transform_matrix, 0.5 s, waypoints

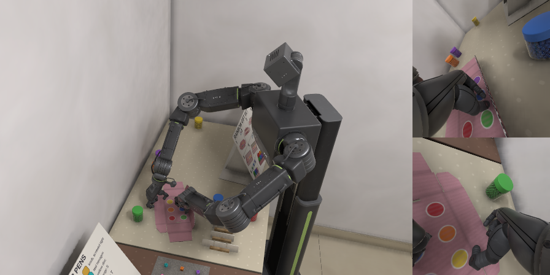R 524 -87 11, -36 -12 -93, 88 29 -38, 30, tips 13 11 90, 13 71 93, 5 37 63, -8 34 56, -18 33 50. L 419 -23 14, 0 -1 -100, -3 100 -1, 2, tips 13 -29 104, 13 -48 105, 6 -37 62, -8 -34 56, -18 -33 50. Base. Camera 697 1204 1335, -22 -78 -59, -97 23 6
right matrix: -0.310 0.880 -0.359 0.524 0.951 0.286 -0.121 -0.087 -0.004 -0.379 -0.925 0.011; gripper: 0.030; thumb: 0.013 0.011 0.090; index: 0.013 0.071 0.093; middle: 0.005 0.037 0.063; ring: -0.008 0.034 0.056; little: -0.018 0.033 0.050
left matrix: -1.000 -0.030 -0.002 0.419 -0.030 0.999 -0.010 -0.023 0.002 -0.010 -1.000 0.014; gripper: 0.002; thumb: 0.013 -0.029 0.104; index: 0.013 -0.048 0.105; middle: 0.006 -0.037 0.062; ring: -0.008 -0.034 0.056; little: -0.018 -0.033 0.050
base: 0.000 0.000 0.000

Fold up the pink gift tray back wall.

right matrix: -0.319 0.788 -0.527 0.521 0.948 0.266 -0.175 -0.087 0.002 -0.555 -0.832 0.028; gripper: 0.026; index: 0.014 0.062 0.091; ring: -0.009 0.033 0.056; little: -0.018 0.033 0.051
left matrix: -1.000 -0.031 -0.002 0.420 -0.031 1.000 -0.001 -0.021 0.002 -0.001 -1.000 0.007; gripper: 0.007; thumb: 0.013 -0.027 0.105; index: 0.011 -0.057 0.106; middle: 0.005 -0.037 0.062
base: 0.001 0.000 0.000
